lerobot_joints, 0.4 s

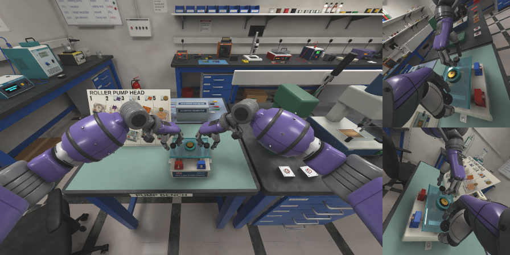R joints 71 38 -57 97 74 -67 -17, 497 -69 125, -1 -1 -100, 42 91 -1, 33, tips 15 24 124, 24 72 125, 6 71 125, -10 40 66. L joints 68 40 -55 103 64 -66 -1, 496 80 126, 0 1 -100, -61 80 1, 32, tips 15 -23 124, 24 -70 125, 6 -70 125, -10 -40 65. Torso joints 495. Base. Head 0 41. Camera 133 0 546, 75 0 -66, 0 -100 0
{"right_j1.pos": 71.5, "right_j2.pos": 37.7, "right_j3.pos": -57.1, "right_j4.pos": 97.0, "right_j5.pos": 74.1, "right_j6.pos": -66.7, "right_j7.pos": -17.5, "right_grip.pos": 34, "right_thumb_x.pos": 15.1, "right_thumb_y.pos": 23.9, "right_thumb_z.pos": 124.1, "right_index_x.pos": 23.9, "right_index_y.pos": 72.0, "right_index_z.pos": 125.1, "right_middle_x.pos": 6.3, "right_middle_y.pos": 70.9, "right_middle_z.pos": 125.0, "right_ring_x.pos": -9.9, "right_ring_y.pos": 40.3, "right_ring_z.pos": 65.7, "left_j1.pos": 68.5, "left_j2.pos": 40.1, "left_j3.pos": -55.4, "left_j4.pos": 103.4, "left_j5.pos": 63.9, "left_j6.pos": -66.3, "left_j7.pos": -1.5, "left_grip.pos": 34, "left_thumb_x.pos": 14.8, "left_thumb_y.pos": -22.9, "left_thumb_z.pos": 124.4, "left_index_x.pos": 24.1, "left_index_y.pos": -70.0, "left_index_z.pos": 125.3, "left_middle_x.pos": 6.0, "left_middle_y.pos": -70.4, "left_middle_z.pos": 125.3, "left_ring_x.pos": -9.9, "left_ring_y.pos": -40.2, "left_ring_z.pos": 65.1, "t1.pos": 495.0, "forward.pos": 0.0, "left.pos": 0.0, "turn_left.pos": 0.0, "pan.pos": 0.1, "tilt.pos": 41.3}

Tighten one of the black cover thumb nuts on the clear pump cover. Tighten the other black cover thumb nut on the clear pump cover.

{"right_j1.pos": 80.8, "right_j2.pos": 24.1, "right_j3.pos": -59.5, "right_j4.pos": 67.4, "right_j5.pos": 97.3, "right_j6.pos": -91.2, "right_j7.pos": -79.4, "right_grip.pos": 25, "right_thumb_x.pos": 15.2, "right_thumb_y.pos": 27.8, "right_thumb_z.pos": 124.1, "right_index_x.pos": 23.9, "right_index_y.pos": 68.1, "right_index_z.pos": 125.1, "right_middle_x.pos": 6.3, "right_middle_y.pos": 66.7, "right_middle_z.pos": 125.0, "right_ring_x.pos": -9.9, "right_ring_y.pos": 40.3, "right_ring_z.pos": 65.3, "left_j1.pos": 63.7, "left_j2.pos": 31.3, "left_j3.pos": -55.2, "left_j4.pos": 113.3, "left_j5.pos": 25.4, "left_j6.pos": -91.6, "left_j7.pos": 57.7, "left_grip.pos": 22, "left_thumb_x.pos": 14.7, "left_thumb_y.pos": -28.9, "left_thumb_z.pos": 124.4, "left_index_x.pos": 24.1, "left_index_y.pos": -65.0, "left_index_z.pos": 125.3, "left_middle_x.pos": 6.0, "left_middle_y.pos": -65.4, "left_middle_z.pos": 125.3, "left_ring_x.pos": -9.8, "left_ring_y.pos": -40.2, "left_ring_z.pos": 65.6, "t1.pos": 495.0, "forward.pos": 0.1, "left.pos": 0.1, "turn_left.pos": 0.0, "pan.pos": 0.0, "tilt.pos": 41.3}
